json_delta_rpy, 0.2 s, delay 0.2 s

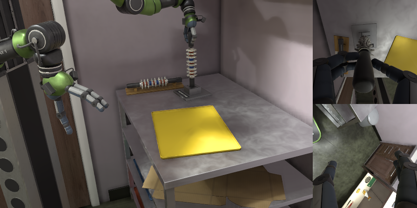R 305 -237 1079, 57 -6 -82, 82 -7 57, 126, tips 0 -75 146, 12 74 147, -12 74 147. L 489 650 1080, 0 0 -100, 43 -90 0, 22, tips 0 20 128, 12 -19 130, -12 -19 130. Base. Camera 699 -939 1435, -24 89 -39, 97 22 -7

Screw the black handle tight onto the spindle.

{"right": {"position": {"x": -0.5, "y": -0.3, "z": 0.1}}, "left": {"position": {"x": -0.3, "y": 0.0, "z": 0.4}, "rotation": {"roll": 0.1, "pitch": -0.1, "yaw": 25.6}, "grip": 0.29, "thumb": {"thumb_x": 0.0, "thumb_y": 5.5, "thumb_z": 0.1}, "index": {"index_x": 0.0, "index_y": -3.7, "index_z": 0.0}, "middle": {"middle_x": 0.0, "middle_y": -3.7, "middle_z": 0.1}}}
